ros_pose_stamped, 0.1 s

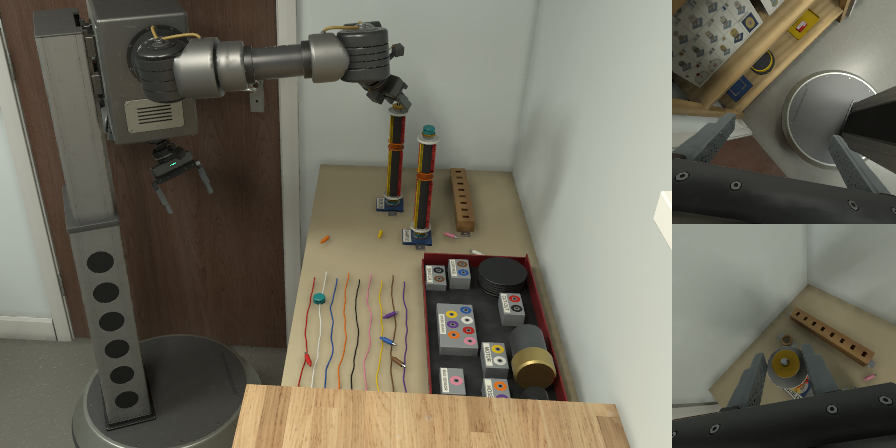R 666 -50 1080, 65 32 -69, 44 -90 0, 44. L 134 106 808, 30 -34 -89, -95 -18 -25, 110. Base. Camera -96 -1647 1814, 30 79 -53, 94 -34 1
right_pose: {position: {x: 0.6660, y: -0.0500, z: 1.0795}, orientation: {x: -0.896, y: -0.210, z: -0.382, w: 0.089}}
right_gripper: {position: 0.0444}
left_pose: {position: {x: 0.1339, y: 0.1057, z: 0.8076}, orientation: {x: 0.732, y: -0.639, z: 0.233, w: 0.031}}
left_gripper: {position: 0.1100}
base: {forward: 0.0000, left: 0.0000, turn_left: 0.000}

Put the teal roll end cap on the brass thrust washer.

right_pose: {position: {x: 0.6645, y: -0.0515, z: 1.0804}, orientation: {x: -0.896, y: -0.210, z: -0.381, w: 0.090}}
left_pose: {position: {x: 0.1338, y: 0.1056, z: 0.8077}, orientation: {x: 0.732, y: -0.639, z: 0.233, w: 0.032}}
base: {forward: 0.0001, left: 0.0000, turn_left: 0.000}
